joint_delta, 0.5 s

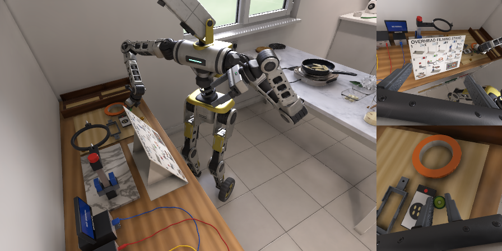R joints 63 83 -111 128 -149 87 147, 254 -452 83, 8 -59 -80, -99 -13 0, 24. L joints 23 62 25 131 -67 92 -2, 328 236 446, 40 -70 -59, -84 -54 8, 110. Torso joints 475. Base. Camera 910 570 849, -60 -48 -64, -59 80 -5

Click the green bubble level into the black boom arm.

R617506637579629625315476 B500500500
